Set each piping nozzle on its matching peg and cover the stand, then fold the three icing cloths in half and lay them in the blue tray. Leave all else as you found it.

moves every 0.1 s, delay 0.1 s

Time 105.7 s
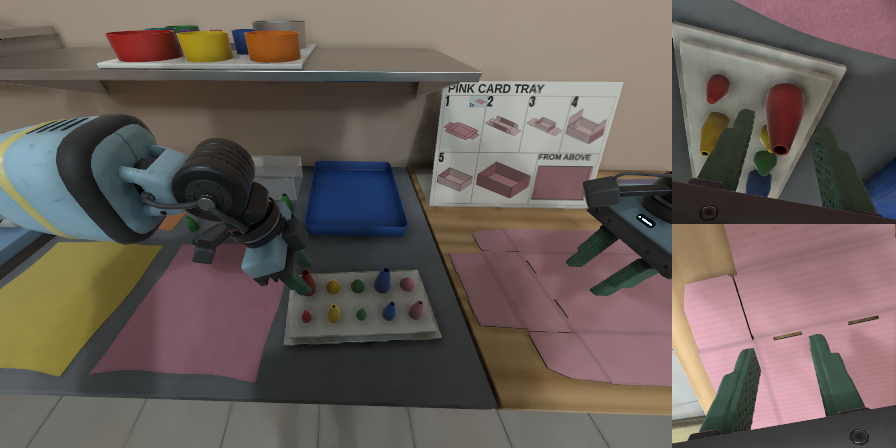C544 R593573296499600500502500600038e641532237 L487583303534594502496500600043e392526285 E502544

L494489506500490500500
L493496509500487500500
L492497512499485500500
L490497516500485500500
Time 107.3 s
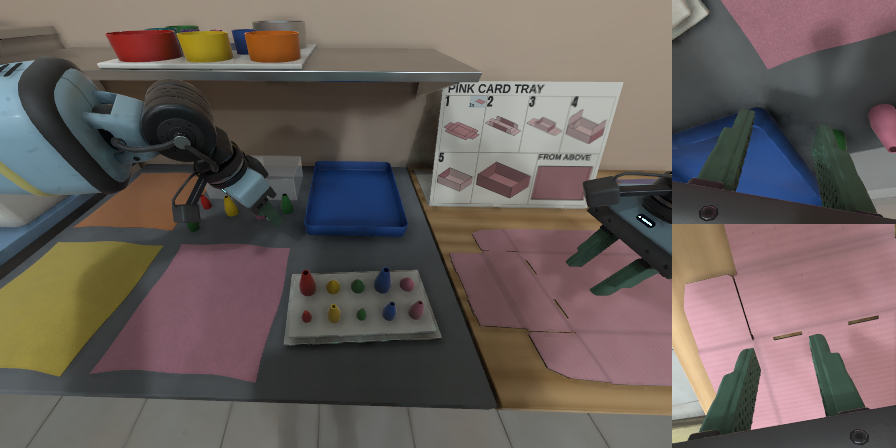C544 R593574296499600500502500600038e641532237 L467577333521594526421500562043e387523281 E502544

L487504518500485501500
L487505518500485500500
L487507517500485500500e503499502
L487507517500485500500e504497502
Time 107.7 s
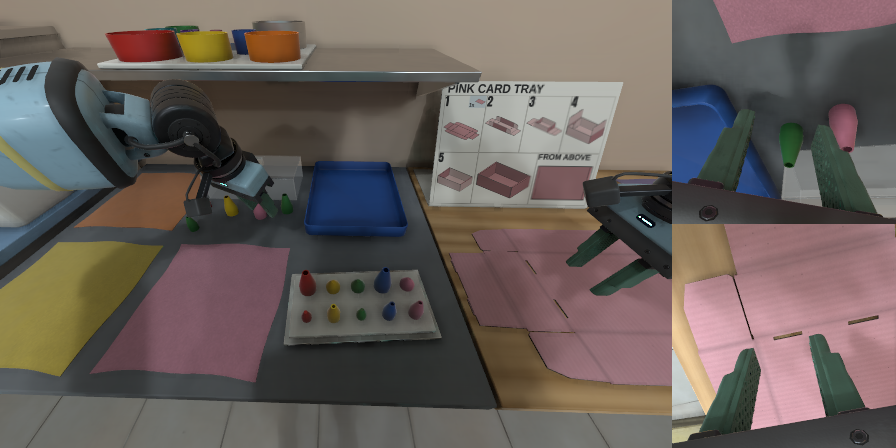C544 R593574296499600500502500600038e641532237 L461579341514594531409500542043e388523282 E502544

L487507518500485500500e504501503
L487509518500485500500e504504504
L486509517501485500500
L488508515501487500500
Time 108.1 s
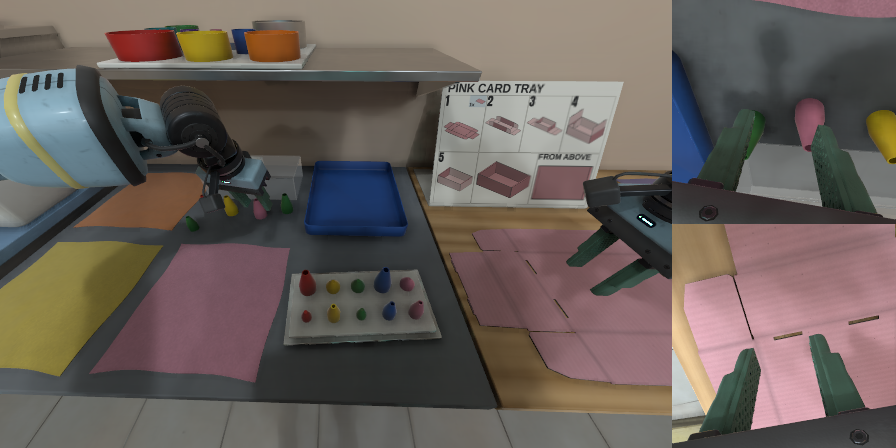C544 R593573296499600500502500600038e641532237 L455582349507594533402500520043e390524283 E502544

L490508513500489500500
L492506510500491500500
L494504507500494500500
L497502503500497500500
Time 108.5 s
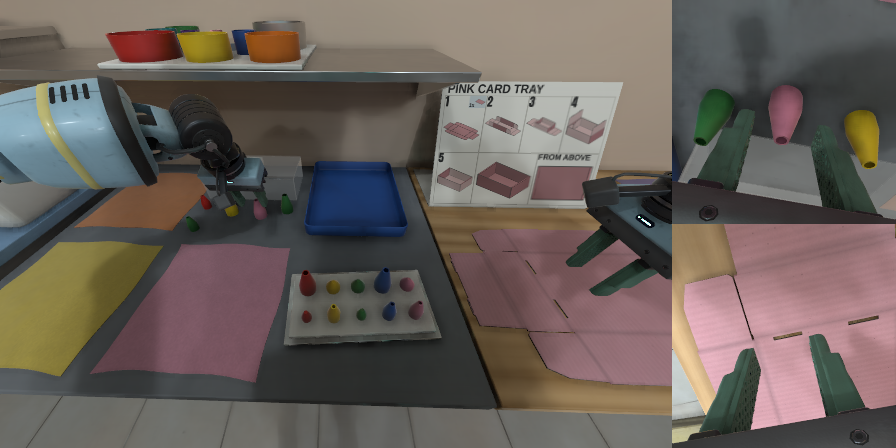C544 R593574296499600500502500600038e641532237 L451586354501594534400500504043e392525285 E502544

hold
hold
L500503501500500500503
L500506503
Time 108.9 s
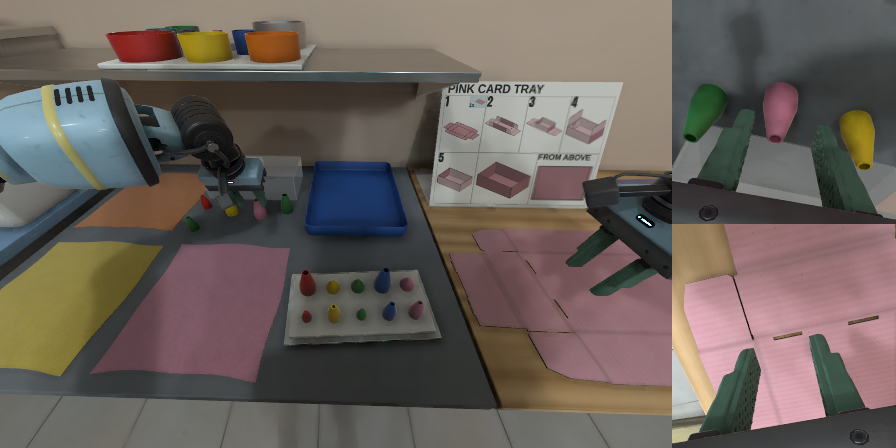C544 R593574296499600500502500600038e641532237 L451586355501594534400500502047e392526285 E502544

L501509504
L501511504
L500512504
L500513505
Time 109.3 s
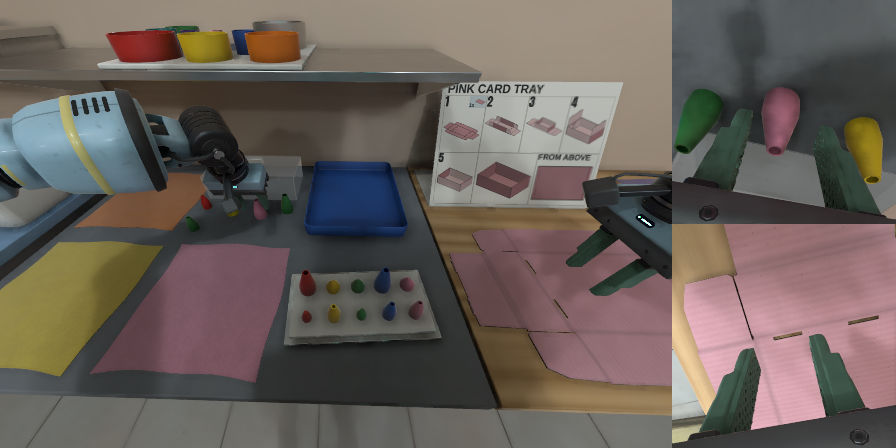C544 R593574296499600500502500600038e641532237 L451591357501594534400500502046e393528286 E502544

L500513505
L500511504
L500508503
L500505502
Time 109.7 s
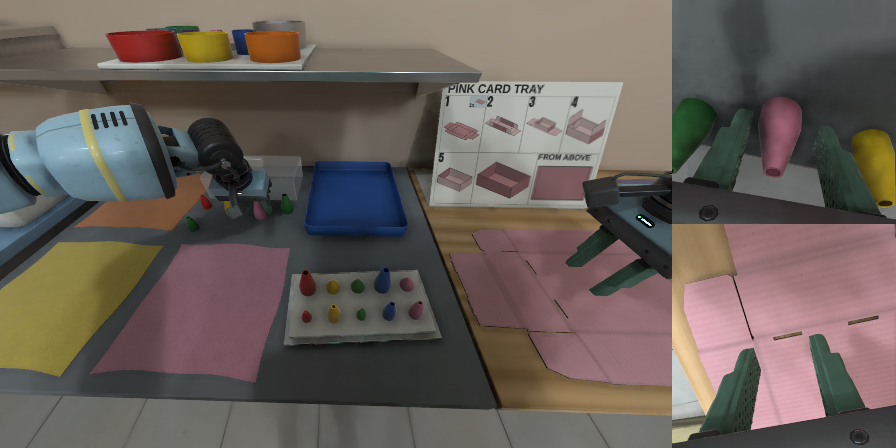C544 R593574296499600500502500600038e641532237 L451596359501594534400500502046e394531288 E502544

L500502501
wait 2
L500500500500500500495
hold
L500500500500500500495
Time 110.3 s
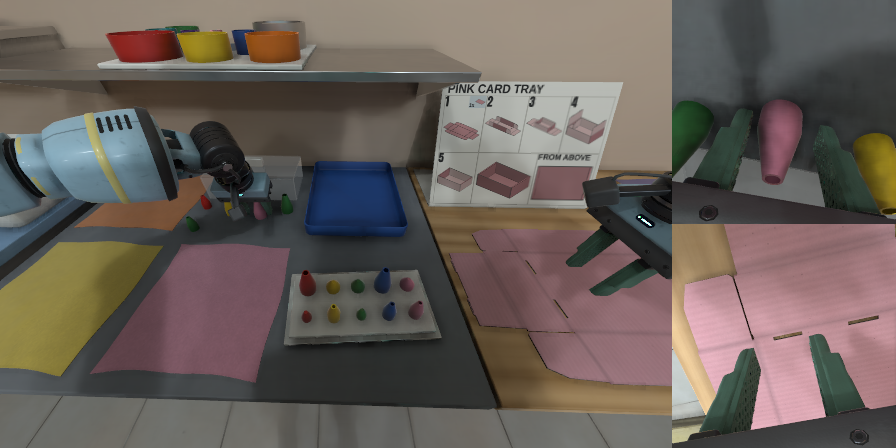C544 R593574296499600500502500600038e641532237 L451596359501594534400500502041e394531288 E502544

L501500500500500500495
hold
L500500500500500501495
hold
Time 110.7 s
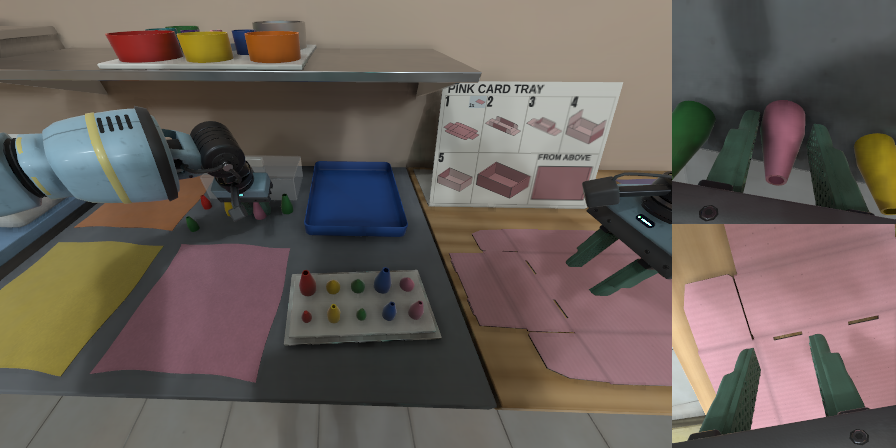C544 R593574296499600500502500600038e641532237 L451596359501594534400500502032e395531288 E502544

L500500500500500500495
hold
hold
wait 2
L499492498
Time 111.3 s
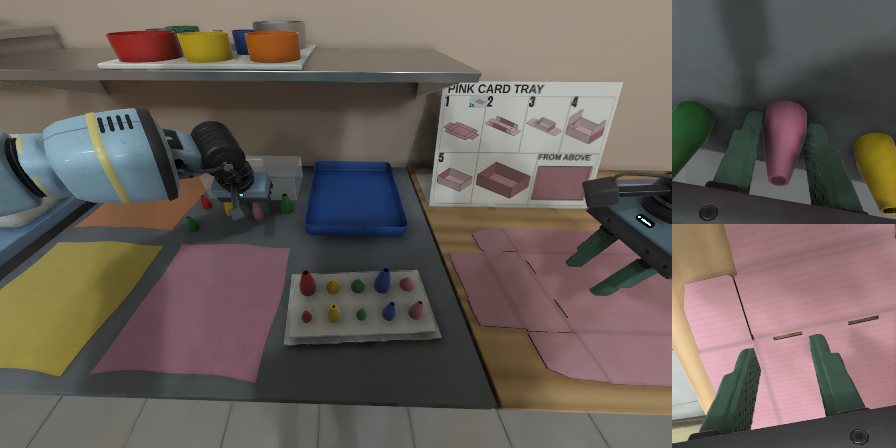C544 R593574296499600500502500600038e641532237 L451596359501594534400500502031e395531288 E502544

L499483496e497489496
L500476494e497485495
L500474491500501500500
L502478488500505500500
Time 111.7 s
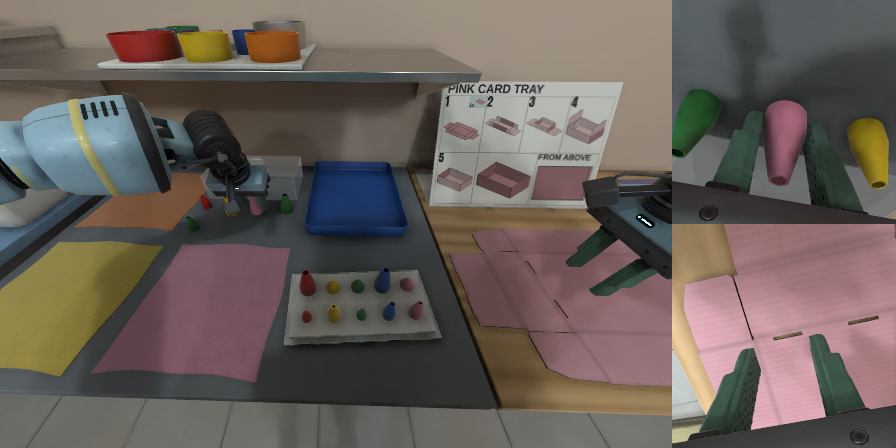C544 R593574296499600500502500600038e641532237 L451588357501594534400500503031e393526286 E502544

L506485487500511500500
L512489486500514500500
L518491485500514500500
L523492484500515500500
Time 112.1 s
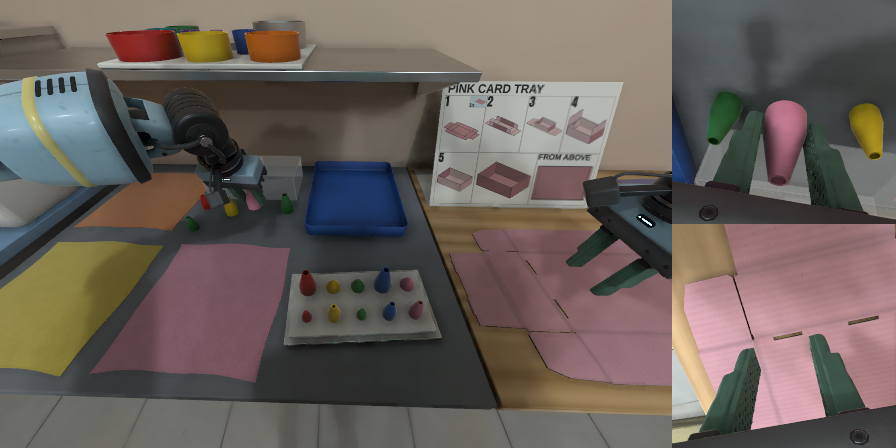C544 R593574296499600500502500600038e641532237 L455582351506594534402500519031e391524284 E502544

L528492482499515500500
L532493481499515500500
L534494481500515500500e511494505
L535496481500515500500e513494506
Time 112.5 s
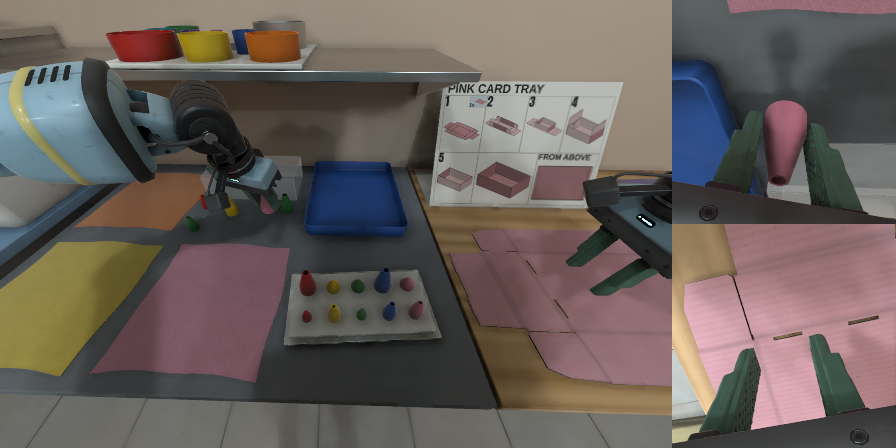C544 R593574296499600500502500600038e641532237 L467578343514594531409500541031e394522285 E502544

L536496481500516500500e514496507
L536497481500515500500e516497508
L535498481500515500500e517498508
L533498482500515500500e517500508
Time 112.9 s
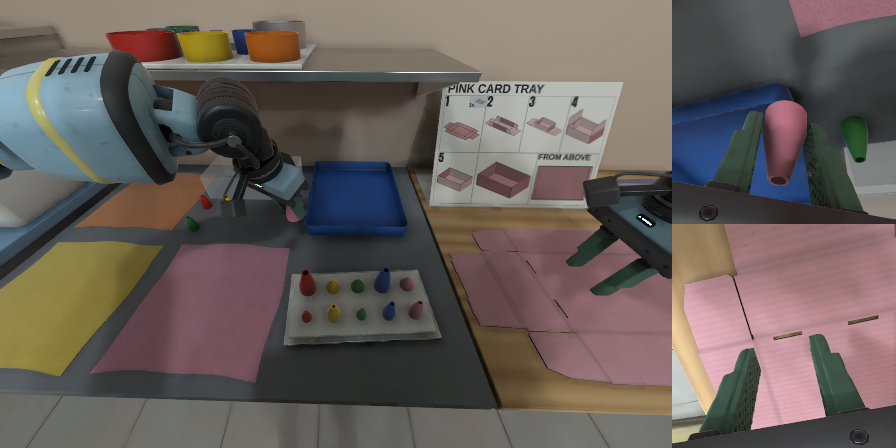C544 R593574296499600500502500600038e641532237 L483577334520594527421499561031e401520289 E502544

L531499483500515500500e516499507
L531500483500515499500
L530500483500515499500
L529500482500515500500
